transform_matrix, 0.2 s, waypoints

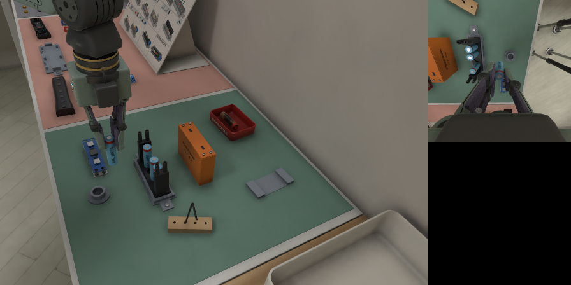R 572 9 145, -1 0 -100, -100 0 1, 16. Base. Camera 499 -463 551, 40 63 -66, 88 -47 9
matrix: 0.004 -1.000 -0.014 0.572 -1.000 -0.004 0.001 0.009 -0.001 0.014 -1.000 0.145; gripper: 0.016
base: 0.000 0.000 0.000

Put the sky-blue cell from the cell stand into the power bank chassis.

matrix: 0.004 -1.000 -0.027 0.612 -1.000 -0.004 0.002 0.013 -0.002 0.027 -1.000 0.171; gripper: 0.015
